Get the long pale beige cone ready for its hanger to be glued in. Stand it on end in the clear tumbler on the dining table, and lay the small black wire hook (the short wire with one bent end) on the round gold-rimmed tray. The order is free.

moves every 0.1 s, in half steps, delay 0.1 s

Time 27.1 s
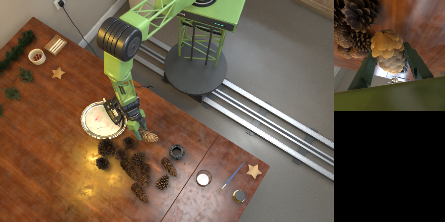C570 R453907367519591463530530591059e450735406

R515452472509470520500
R522460465508470521500
R526466462507472523500
R528470459505472522500
R530474457505472522500
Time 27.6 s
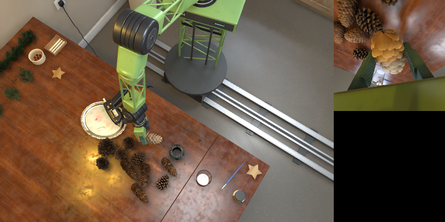C570 R459896358510596473498527596059e467725403

R531480455504472524500
R535482456503472525500
R537482457503472525500
R537484457501474524500
R538484455501474524500
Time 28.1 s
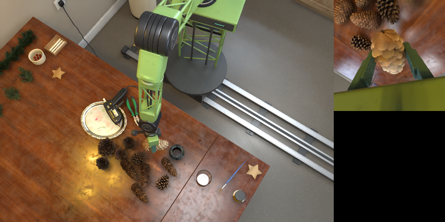C570 R468892346494597476467520592059e485721398

R541484455498472525500
R543484458498472525500
R545484460496474526500
R546486461496474526500
R548486462496472526500
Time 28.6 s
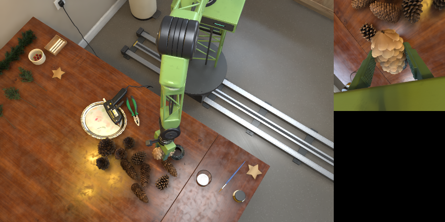C570 R480888335478593471441511580059e502721394

R549486464494472525500
R549488464492472523500
R550490466491472522500
R554490468489472521500
R555490469489472521500
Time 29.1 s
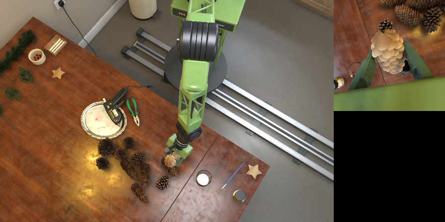C570 R494884326468585457421501561059e518722391

R554490470488472519500
R553492472487470518500
R552492474485470516500
R554494475484470514500
R555494476483470513500
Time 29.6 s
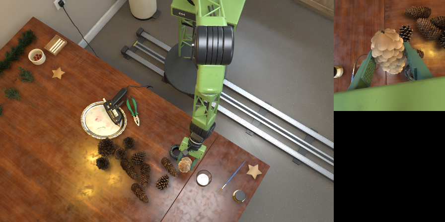C570 R508882318470573439408494538059e528725388

R553494477480468509500
R552494478480468506500
R548496481479468503500
R548496481478470501500
R543496480478470498500
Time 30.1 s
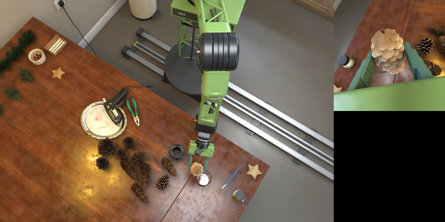C570 R522881312487558420401493511059e531730385

R540496482477470495500
R534496484479472492500
R529498485482474491500
R521498490484480492500
R513500491487486494500
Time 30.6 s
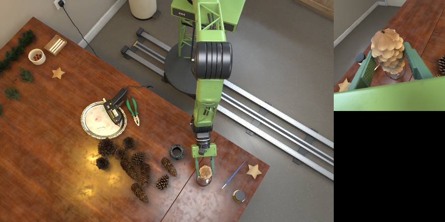C570 R532880309510543410401499488059e526738382

hold
R501500498
hold
hold
R497514501
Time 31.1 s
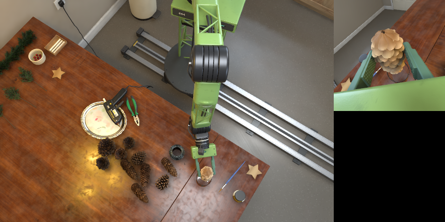C570 R532880308513541410401500485059e525740381

R496530500
R496548500
R497554501
R499558502
R500558500
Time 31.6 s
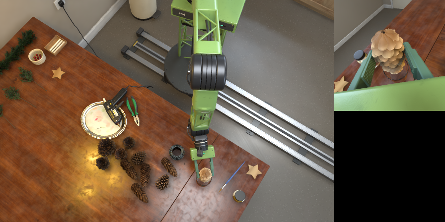C570 R532892308513541410401500485059e524751376

R500552500
R500544500
R499534502
R500522500
R500516500
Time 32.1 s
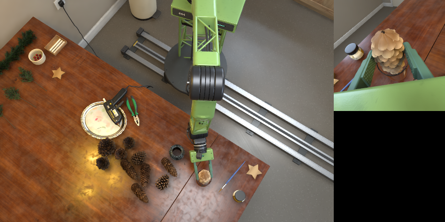C570 R532903308513541410401500486059e524762373

R500514500
R500508500
R500502500
hold
hold
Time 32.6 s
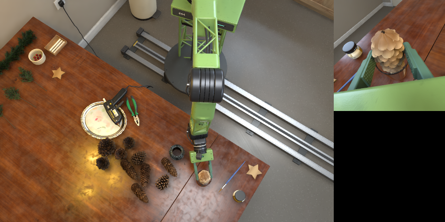C570 R532905308513541410401500486059e524764372

R500500500500498500517
hold
hold
hold
hold
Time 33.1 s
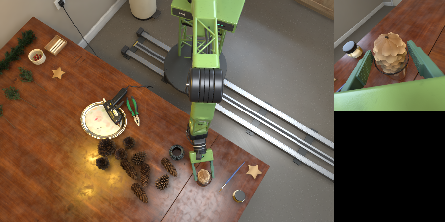C570 R532905308514541410401500485076e523764372

hold
R498488511500500500508
R498474522503500499515
R495458537509500501500
R493450548518500502507
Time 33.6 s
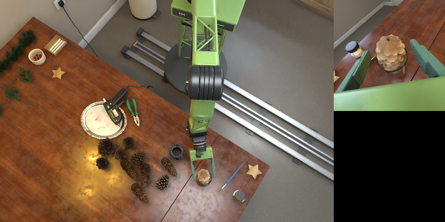C570 R531900312514543411401500485091e523757374

R491440556526500504500
R489436562530500505500
R492438561530500505500
R491446556528500504500
R494458543522500502500
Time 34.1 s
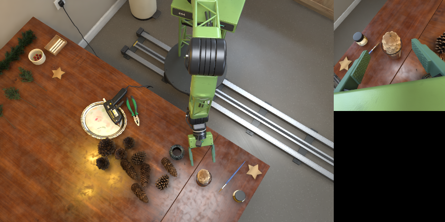C570 R529884328512564424401500485095e522728387

R495472530515500502500
R498486515
R500496504504500500500
hold
hold
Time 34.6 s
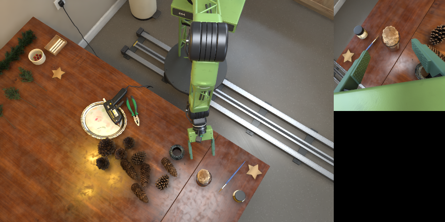C570 R528880332511569429401500485095e522721391

R500500500
hold
hold
hold
hold
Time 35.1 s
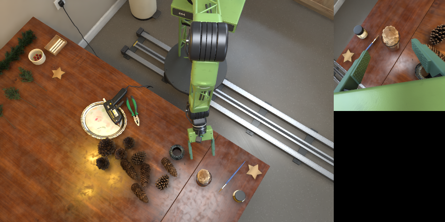C570 R528880332511570429401500485095e522721391

hold
hold
hold
hold
hold
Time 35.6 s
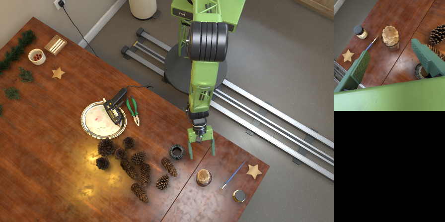C570 R528880332511570429401500485095e522721391

hold
hold
hold
hold
hold
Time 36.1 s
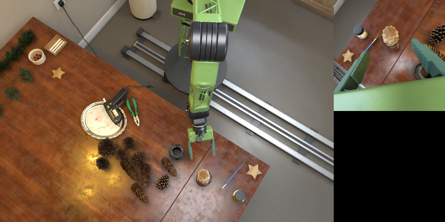C570 R528880332511570429401500485095e522721391

done
